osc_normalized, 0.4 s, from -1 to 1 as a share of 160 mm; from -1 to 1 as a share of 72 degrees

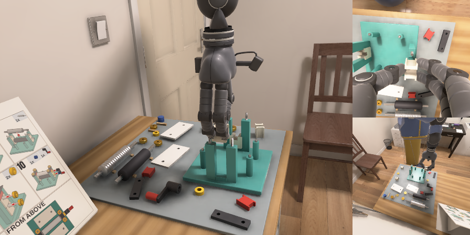R 724 35 159, 1 1 -100, 38 93 1, 18, tips 0 -21 176, 15 19 178, -15 19 178. Camera 778 612 429, 7 -92 -38, -100 -4 -8

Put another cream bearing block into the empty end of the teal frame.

[0.000, 0.007, -0.076, 0.001, 0.000, -0.007, 0.96, 0.000, 0.000, 0.000, 0.000, 0.000, 0.000, 0.000, 0.000, 0.000]
